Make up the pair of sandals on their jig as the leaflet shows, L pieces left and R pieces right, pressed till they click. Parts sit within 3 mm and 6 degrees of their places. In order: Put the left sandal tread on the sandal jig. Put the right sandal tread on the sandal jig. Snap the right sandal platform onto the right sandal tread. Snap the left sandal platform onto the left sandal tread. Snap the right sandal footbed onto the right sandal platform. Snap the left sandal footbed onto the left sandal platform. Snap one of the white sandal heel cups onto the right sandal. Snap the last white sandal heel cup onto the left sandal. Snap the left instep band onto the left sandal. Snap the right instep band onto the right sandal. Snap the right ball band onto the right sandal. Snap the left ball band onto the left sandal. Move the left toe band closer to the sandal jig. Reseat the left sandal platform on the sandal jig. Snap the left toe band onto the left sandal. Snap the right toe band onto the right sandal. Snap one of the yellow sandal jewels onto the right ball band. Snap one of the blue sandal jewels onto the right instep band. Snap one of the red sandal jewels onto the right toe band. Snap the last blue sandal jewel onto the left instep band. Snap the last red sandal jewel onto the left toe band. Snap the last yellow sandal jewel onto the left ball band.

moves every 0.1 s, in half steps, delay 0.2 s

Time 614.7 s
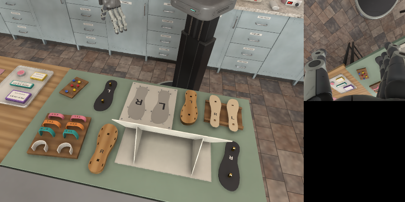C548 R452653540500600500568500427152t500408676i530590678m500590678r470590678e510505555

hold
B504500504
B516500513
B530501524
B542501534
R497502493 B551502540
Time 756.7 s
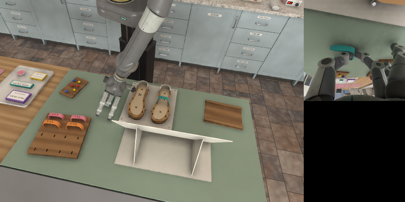C548 R457707431460592495495492400000t500486675i530602672m500508678r470602672e523554445

Rt500496501m500503500
Rt500494501m500504500
Rt500486501i500509494m500514499r500509494
Rt500483502i500513491m500511500r500513491
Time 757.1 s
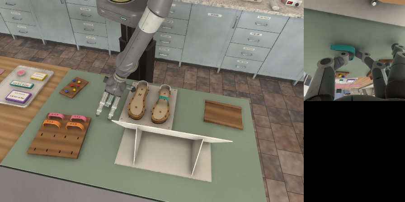C548 R457708431460592495495492400003t500486674i530606671m500512679r470606670e524554445

Rt500482502i500514490r500514490
Rt500484502i500510492m500502500r500510492
Rt500487502i500506495r500506495
Rt500489503i500503497r500504497
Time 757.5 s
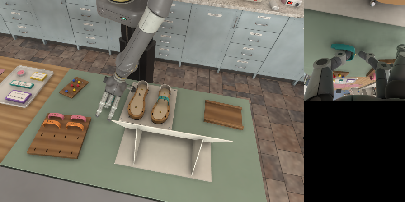C548 R457707431460592494495492400024t500475674i530620661m500523678r470619661e523554445

hold
Rr500501499
Ri500504496
hold
Rt500493503
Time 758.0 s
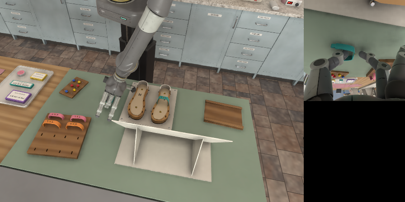C548 R457707431460592495495492400028t500471675i530622660m500523678r470624657e523554445

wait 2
R500484502t500485502m500508500
R500462502498502500500t500474501m500516500
R498456502500522502500t500477499m500523500
R497464504501544506500t500489499m500518500
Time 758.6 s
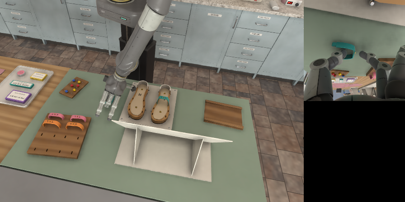C548 R457703431460592495495492400047t500459677i530622660m500529678r470625657e522549446

R496476501503554507500t500499499m500511500e437464481
R499484504505558505500
R497488504507558506500
R495490503507558506500
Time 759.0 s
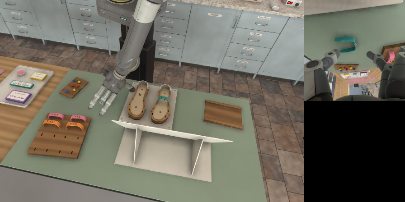C548 R456697433458590512458492410074t500449676i530622660m500547678r470625657e510541443

R495492503507560504500
R495494503505560503500
R495496503505558503500
R493494503508558502500
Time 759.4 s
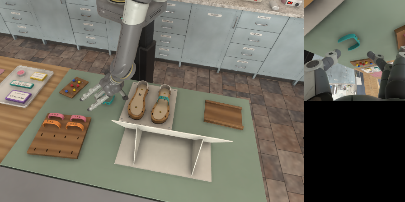C548 R456695434465587534422493437074t500450676i530622660m500547678r470625657e498541438

R493496503508558500500
R493498505508558500500
R493500507508558500500
R493502505507556497500
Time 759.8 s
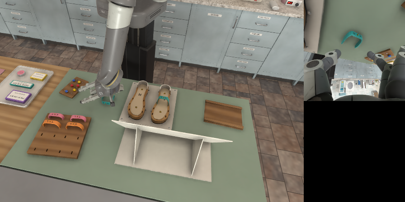C548 R455694435481585549404494472074t500450676i530622660m500547678r470625657e489544434

R493508505505550497500
R493514505504540499500
R497510504502522498500
hold
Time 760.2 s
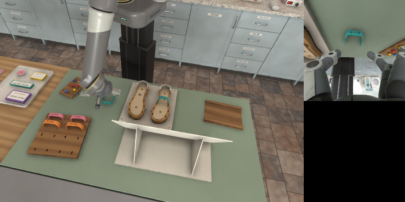C548 R454695436503582557401496512074t500450676i530622660m500547678r470625657e476547431

hold
hold
R498516500500498500500
R500534500
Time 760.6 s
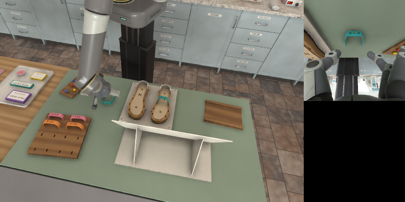C548 R454696436507582557402496518074t500450676i530622660m500547678r470625657e472549430

R500544500500498500500
R500546502
R500538502
R500526500
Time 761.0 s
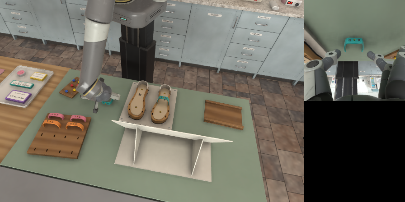C548 R454705436507582557402496517074t500450676i530622660m500547678r470625657e472557427

R500512500
R500506500
R500506500
hold
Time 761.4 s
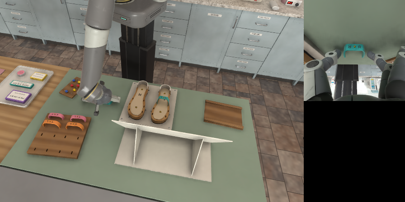C548 R454708437508582557401497517073t500451676i530622660m500547678r470625657e471560427

R500506500
R500508498
R500512498t500499500
hold
Rt500498501
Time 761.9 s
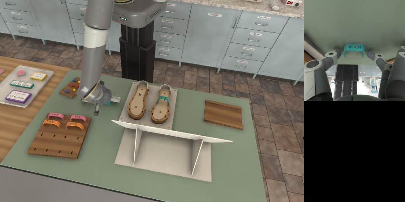C548 R454708437508582557401498517073t500451676i530622660m500547678r470625657e470560427

hold
hold
Rt500505501i500503497m500495500
hold
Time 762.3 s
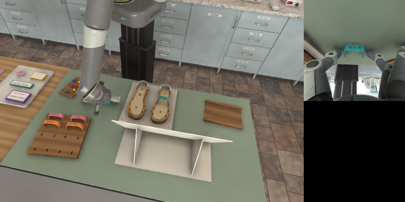C548 R454708437509582557401499516073t500451675i530622660m500547678r470625657e470560427

Rm500495500
Rt500505500m500495500
Rt500505500m500495500
Rm500495500
